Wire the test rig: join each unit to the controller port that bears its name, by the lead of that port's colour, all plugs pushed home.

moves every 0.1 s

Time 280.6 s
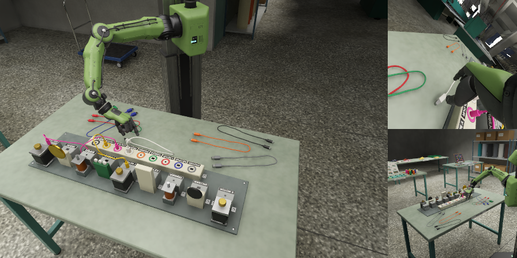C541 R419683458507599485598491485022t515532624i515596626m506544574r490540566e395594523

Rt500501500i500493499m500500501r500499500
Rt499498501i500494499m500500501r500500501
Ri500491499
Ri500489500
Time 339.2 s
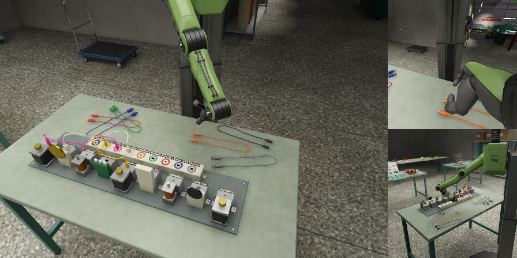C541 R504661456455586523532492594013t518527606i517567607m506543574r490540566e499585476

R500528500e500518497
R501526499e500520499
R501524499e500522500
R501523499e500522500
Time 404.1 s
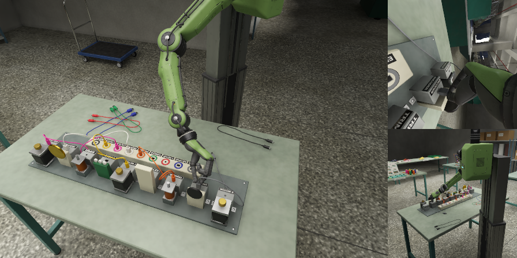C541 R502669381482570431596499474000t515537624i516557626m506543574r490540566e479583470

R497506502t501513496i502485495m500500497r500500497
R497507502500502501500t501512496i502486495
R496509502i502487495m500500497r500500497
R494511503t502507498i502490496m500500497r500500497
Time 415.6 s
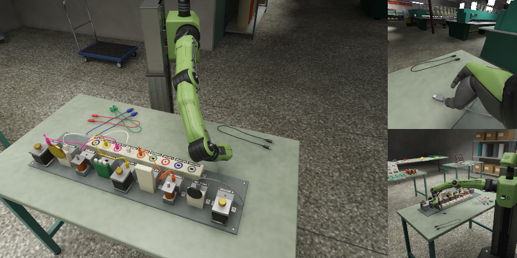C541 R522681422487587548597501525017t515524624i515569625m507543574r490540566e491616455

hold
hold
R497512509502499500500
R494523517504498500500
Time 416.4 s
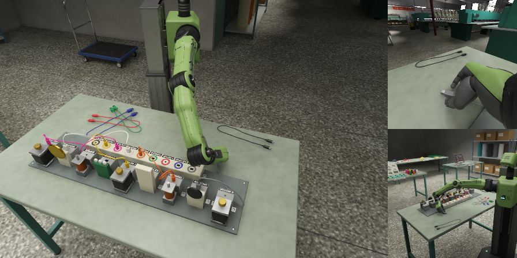C541 R520692429486585551596500526017t515524624i515569625m507543574r490540566e487618455

R500508502
R500505501
R500503500499500500500
hold
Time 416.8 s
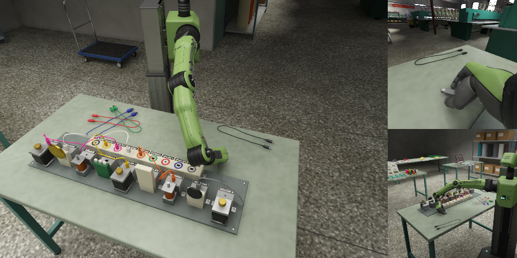C541 R520694430486586549596500527017t516524624i515569625m507543574r490540566e487618455

Rt499500500
hold
Rt499504500i500497500
Ri500496500
Rt499505500
Rt499505500i500495500
Rt499505500
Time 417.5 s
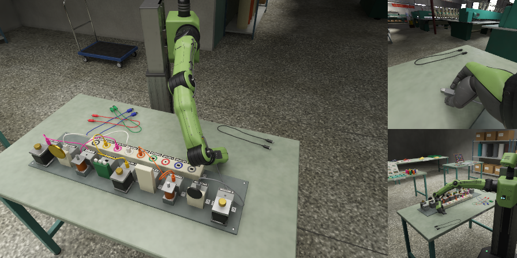C541 R520694430486586549596500527013t517527625i516566625m507543574r490540566e487618455

Rt498505500i500495500
Rt498505500i500495500
Rt498505500i500494500
Rt498506500i500494500
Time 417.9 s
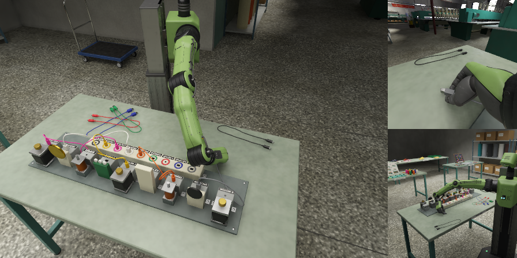C541 R520694430486586549596500527006t517531625i516561626m507544574r490540566e487618455

Rt498507499i500494500
Rt498503499i500497499
Rt499510497i502491497m500500499r500500499
Rt500517493i503484493m500500497r500500497
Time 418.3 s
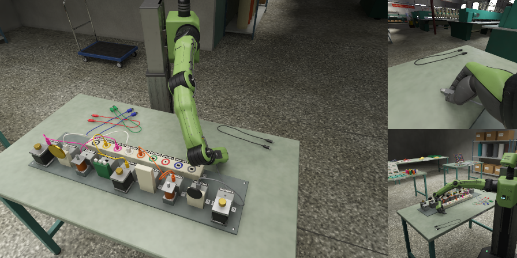C541 R520694430486586549596500527003t517533625i516559626m507544574r490540566e487618455

Rt501523491i504480491
Rt500522492m500500497r500500497
Rm500500497r500500497
Ri500480492m500500497
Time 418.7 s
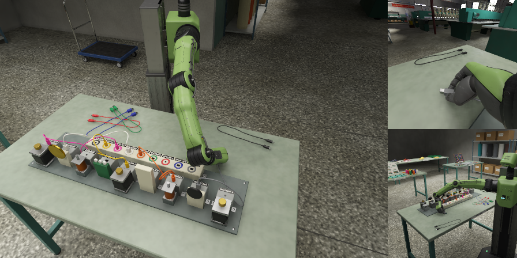C541 R520694430486586549596500527001t517535624i520558626m507544570r490540562e487618455

Rm500500497r500500497
hold
Rt501521492m500500497r500501497
hold
R500499500
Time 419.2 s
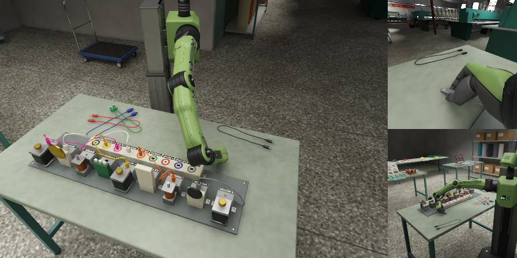C541 R520694430486586549596500527001t517534625i516557625m507544566r490541558e487618455

R500492500m500500497r500501498e499491500
R500483500t501517494i503484494e500482500
R500475501t501511497i502490497m500501498e500478500
R500471502t500510497i501491497m500501499r499502499e501477500
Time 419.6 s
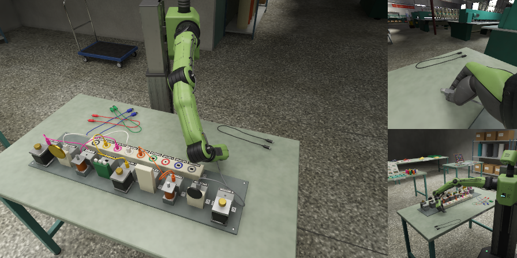C541 R520687429486586550596500527002t517534625i516558626m507544563r490542556e487612455

R500474501e501477500
R500477501e500478500
R499477502t501510497e500478500
R499478502e499479500
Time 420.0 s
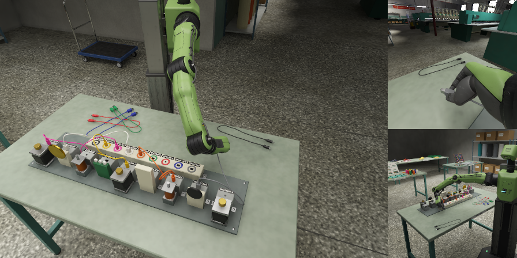C541 R520676429486585550596500527002t516534625i516558626m507545563r489543555e487602455

R500485501e498481500
R500494501e499490500
hold
hold
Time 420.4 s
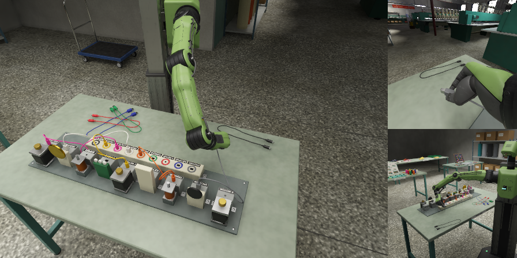C541 R520673430486586549596500527002t517534625i516558626m507545563r489543555e487597455

hold
hold
B499500500
B491500500
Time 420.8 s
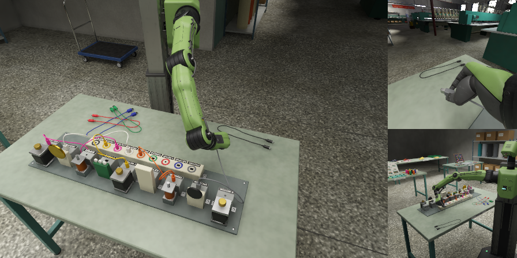C541 R519673430486586549596500527002t517534625i516558626m507545563r489543555e487597455

B479500500
B473500499
B477500498
hold
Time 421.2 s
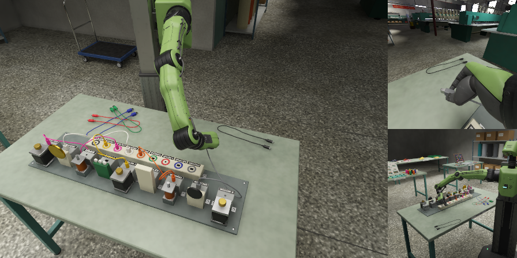C541 R508672430487586549596500526002t517534625i516558626m507545563r489543555e477597456

hold
hold
hold
hold
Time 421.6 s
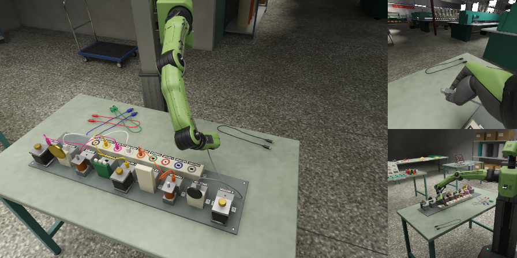C541 R510673430486586549596500526002t517534625i516558626m507545563r489543555e477597456

hold
hold
hold
hold
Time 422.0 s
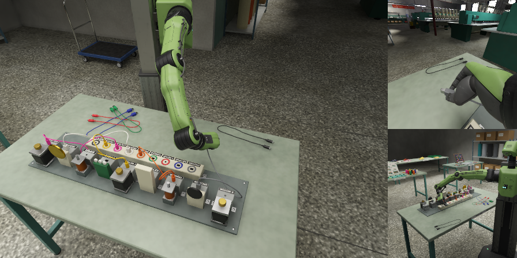C541 R510673430486586549596500526002t517534625i516558626m507545563r489543555e477597456

hold
R512500491493500498500
R526500482486499496500
R538499474480499494500
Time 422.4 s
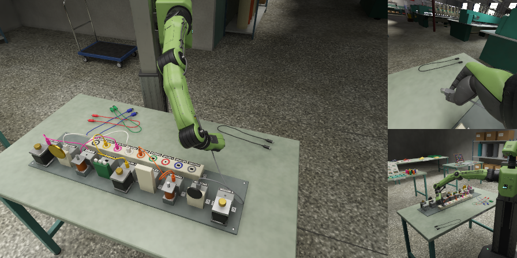C541 R517673424490592537596500527002t517534625i516558626m507545563r489543555e479596455

R545498468476499493500t501511497i502488496
R546498465473500493500
R545499465472501492500t501513496i502487495
R541500468473503492500t502515495i503485494
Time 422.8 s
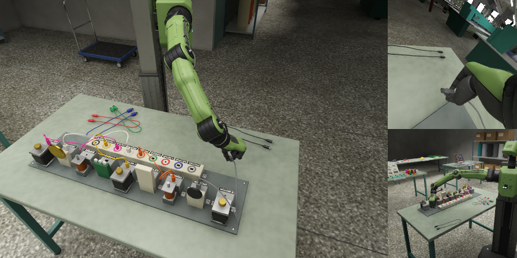C541 R537673408500600499596500527002t517534625i516558626m507545563r489543555e486591455

R537501471475504493500t502517494i503483493
R531502475477506494500t502519493i503482492
R526503479479507494500t501521492i503480491
R521504483480508495500i504480492
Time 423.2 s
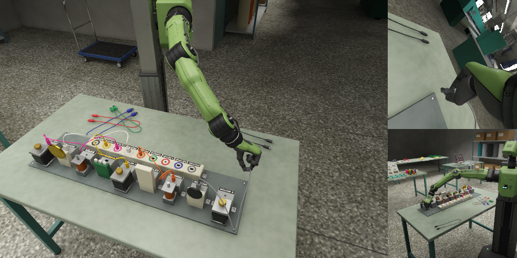C541 R549673397506595470598500520002t518535625i516558625m507545563r489543555e487590455

R516505487482509495500
R512504490483509496500
R508504493484510497500t502520493i498478490
R506503496485511498500t505513496i495484493
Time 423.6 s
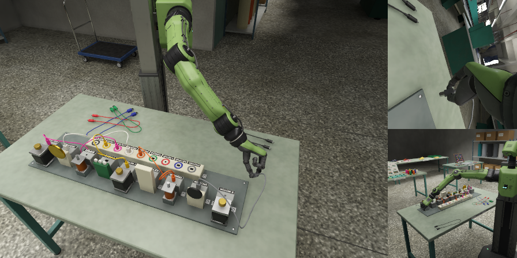C541 R554675392505584446600498506000t514536624i524557626m507545563r489543555e485591455

R503501498485511498500t506508498i493490496
R501497500485511499500
R498495501486512499500t504511497i499491497
R495493501488514498500
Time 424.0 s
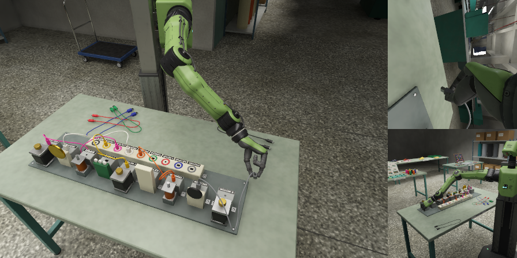C541 R554673391495569428599494487003t519534625i516558626m507545563r489543555e482594455

R493491501489516497500
R491491502490518496500
R489491503491520495500
R486490504493522495500t500511496i502489496
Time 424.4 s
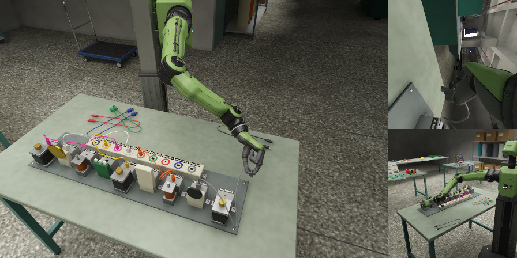C541 R549669392477560423591485461002t519534625i516558626m507545563r489543555e478602456

R483489504494524496500
R480489504495526497500t499513496i502487496
R476490504497528497500t499515495i502486495
R473492505499529498500t500517495i503484494
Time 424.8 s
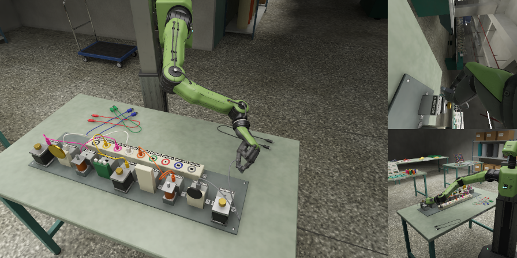C541 R539665394452558435568478430002t518535624i516558626m507545563r489543555e478613459

R471494506500530499500t500519493i503481492
R470496506502529500500t501520493i504479491
R469498505503529502500
R467500505504529502500
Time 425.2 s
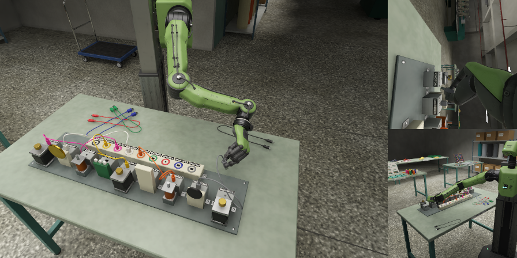C541 R526664397429560464532482407002t518535625i517558626m507545563r489543555e483622462

R467502505505529503500
R466505505506528503500
R464509506507528504500
R462512507508528504500
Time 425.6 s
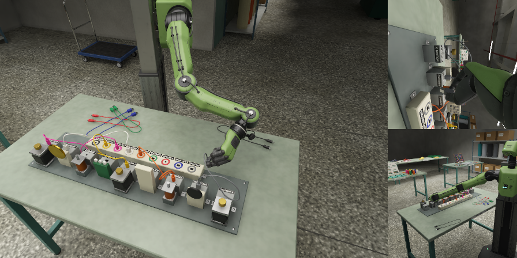C541 R510667401419558503491492401002t518535625i517558626m507545563r489543555e491626465

R461513508509527504500
R466512510508522504500
R474510510506516503500
R486505507503509502500t500517494i502482493
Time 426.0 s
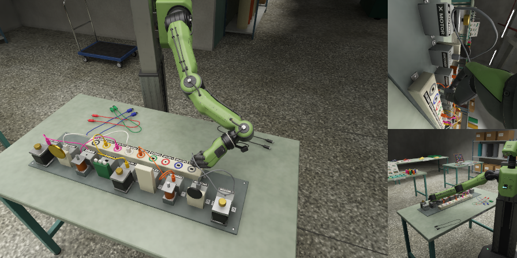C541 R498672406421553532463501407002t518535625i517558626m507545563r489543555e497626466

Rt500511497i501488496
Rt499509497i500490496
hold
Rt500510497
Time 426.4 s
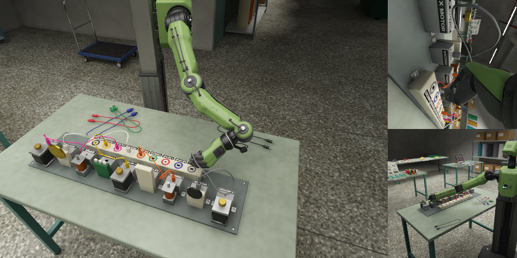C541 R497672407422552534461502408003t517534625i516558625m507545563r489543555e498626466

hold
R500500500
R500502500502497501500
R500504500503493503500
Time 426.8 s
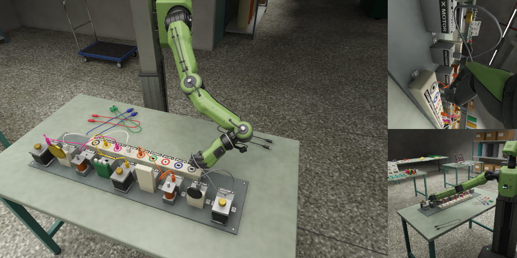C541 R497673406420550533464503407003t517534625i516558625m507545563r489543555e497626466

R500505500503492504500
R500505501503493503500
R500507501502495502500
R500508501501497500500
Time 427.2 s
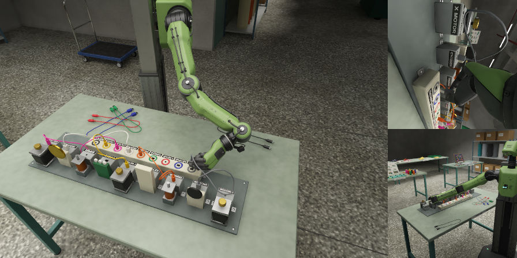C541 R497675406415546526473505404003t517534625i516558625m507545563r489543555e494629467

R500506500
R500504500
hold
hold
hold
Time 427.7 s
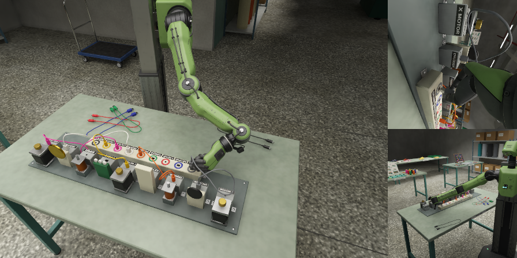C541 R497677406416547526473505404003t517534625i516558625m507545563r489543555e495630468

R499501500499501499500t501514496i502488496
R499503500i502487496
R499504500
R499504500i502486495
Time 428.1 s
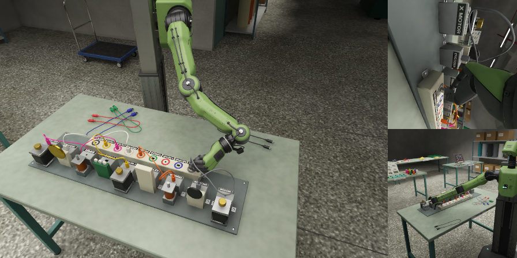C541 R496678406416548527472505404002t517534625i516558626m507545563r489543555e495630468

R500504500499500499500
R500504501
R500504501t502517494i503484493
R500504501t503520493i504481492
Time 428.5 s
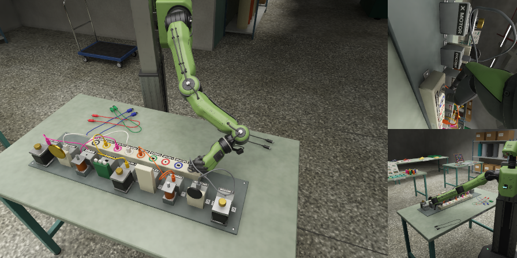C541 R496679406417549526472504404002t516534625i516558626m507545563r489543555e495630468

Rt503522492i504478491
Rt504524491i504475489
Rt503526489i503472486
Rt503528488i504472486
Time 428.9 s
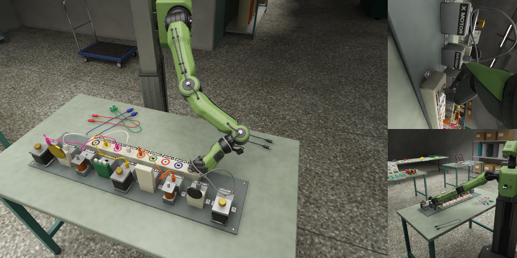C541 R496680407417549526472504404001t517535625i516558625m507545563r489543555e495630468

Rt504528488
hold
R501503501501499500500
R501504502
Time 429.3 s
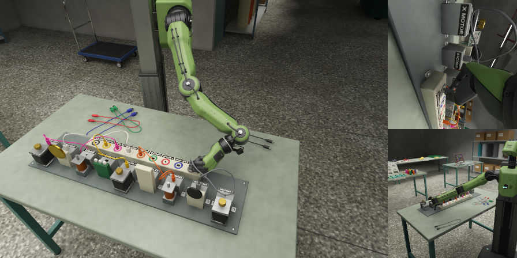C541 R496680407417549526473505404001t517535624i516558626m507545563r489543555e495631468

R501505502
R501506502
hold
R501505501500500500500
R501505501
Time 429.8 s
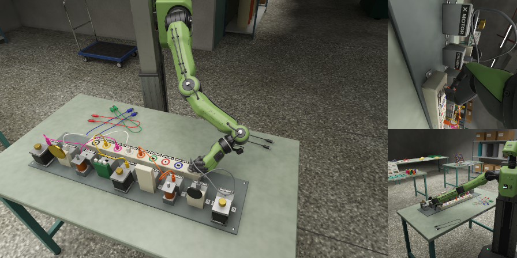C541 R496680407417549525473504404001t517535624i516558626m507545563r489543555e495631468

hold
Rt503522491i504477490
R501503500t501509497i501491497
R501501499500499500500t500499500i500501500
R501500498t500498500i500502500
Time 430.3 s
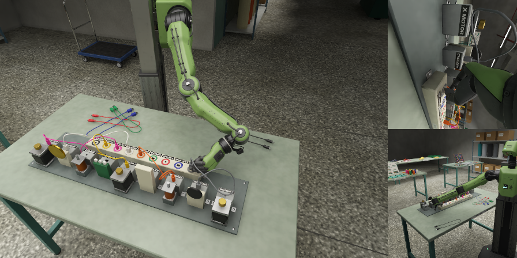C541 R497680407417549525473504404002t517535624i516559626m507545563r489543555e495631468

Rt500497500i500503500
R500498500t501497500i500504500
R500497500500501500500t500494500i499505500m500500502r500498504
R500494500500502500500t499496500m500499507r501497506
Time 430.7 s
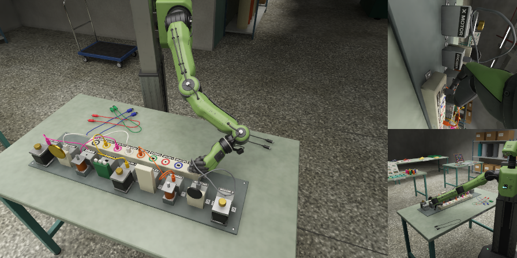C541 R497680406417549525474504404009t517530625i516563626m507545563r489543556e495631468

R500490500500502501500m500499505r501498507
R500489500499502501500m500497505r500499506
R499490500499502501500t499500500m499500505r500500505
R499494500m499500505
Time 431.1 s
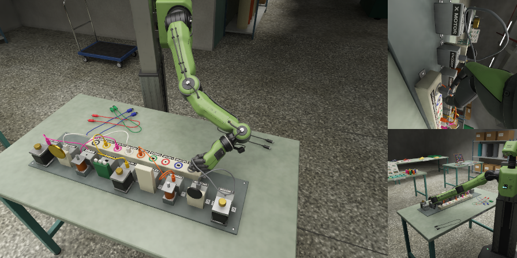C541 R497676406417548527471503404011t516528625i515566626m507542570r490540564e495629467

Rr500500503
Rm500500502
hold
Rm500501501
Rt500504500i500495500m500501501
R501499501t500506500i501493500r500500499
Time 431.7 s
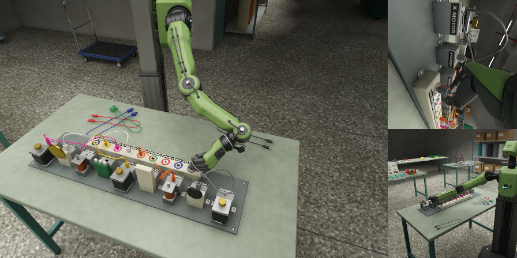C541 R497675406417548527470503405011t515528625i515565626m506544574r490540567e495629467

R501498501500501500500
Rt500505500i501494500
Rt500501499i500497499
Rt500507498i501492498m500500499r500500499
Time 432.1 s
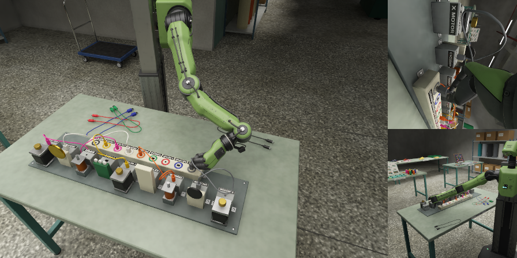C541 R497675406417548528470503405002t515534625i516558626m506544574r490540566e495629467

R500500501t500502499i500497499m500499500r500499500
R500501501t500507498i501492497m500500498r500500499
R500502501t501512496i502487495m500500497r500500497
R500504501t502515495i503484494m500500497
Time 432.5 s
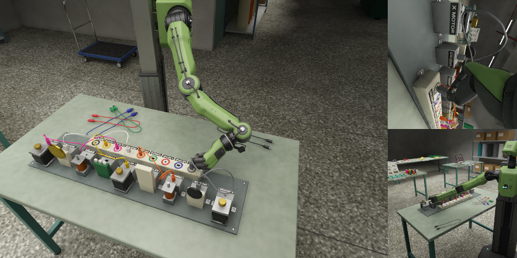C541 R497675407417548528470503405000t515538623i516554625m506544573r490540565e495629467

R500506502501499500500t502514495m500500497r500500497
R501509502m500500497r500500497
R501511501500499500500m500500497
R501511501500499500500t503512496i502486494m500500497r500500497
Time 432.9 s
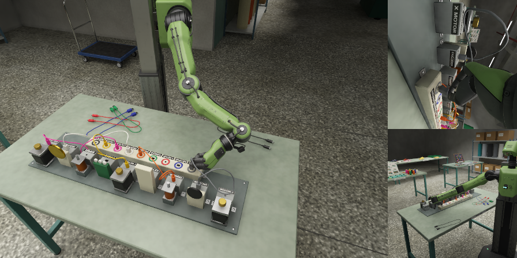C541 R497676407417548527470503404000t512538623i517554625m506544569r490540561e495630467

R501513502501498499500t504510497i502487495m500500497r500501497
R501513502t504509498i502488496m500500497
R501513503t504507498i502489496m500500497r500501498
R500513503501499500500i502489496m500500497r500501498
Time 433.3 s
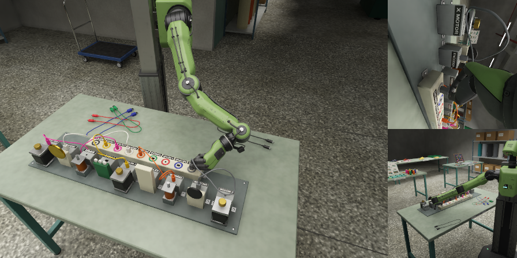C541 R497678407417549525472502404000t513540623i516557626m506544565r490541558e495630468

Rt503503500i502490497m500501498
Rt502501500i501491497r500501500
R500512502t502501500i501492498m500500501
Rt501500500m500500502r500500502
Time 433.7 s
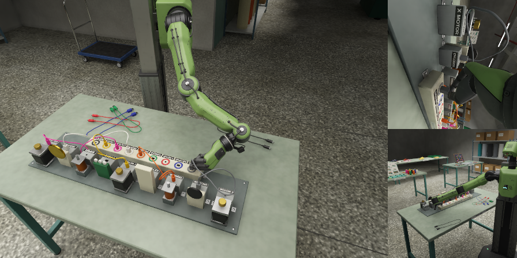C541 R497678407416549525473502404000t514540623i516558626m506545564r490542557e494631468

R499505499501500500500t501497501i501496499r500499503
R499498496t501490501i500504499m500500502r500499505
R500497496t500486501i499510499m500499507r500499506
R504496498500498499500t500487501i499513500m500499505r500499506
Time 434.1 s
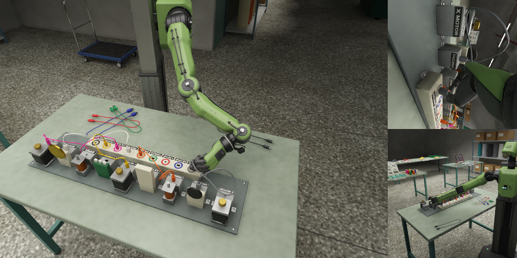C541 R497677406416548525473503404005t515532624i516560625m507544567r490541562e494630467

R508494499500496498500t500492500i499509500
R511493498500495498500m500500502
R514493497500494498500m500500502
R515493496500494498500
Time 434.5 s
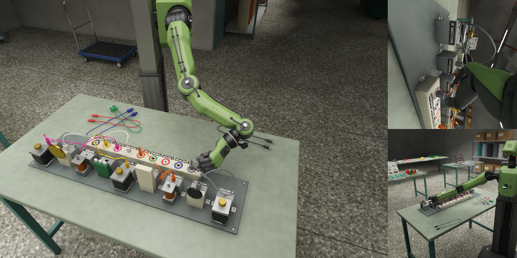C541 R503674405416551518481503402017t515525624i515569625m507543572r490540566e494629467

R511494497500496499500m500500502
hold
hold
hold
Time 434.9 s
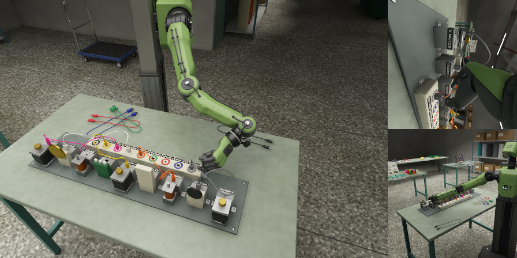C541 R505673404416552516483503401017t515524624i515569625m507543574r490540566e494629466

R514484498500498497500
R526471496501496494500
R520477497
R506493499500500498500
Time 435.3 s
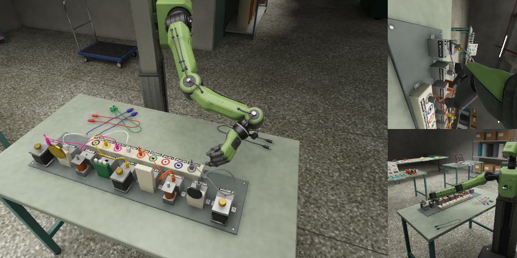C541 R512665403418556513487505401017t515524624i515569625m507543574r490540566e496626465

hold
R500500500500500500500
hold
hold
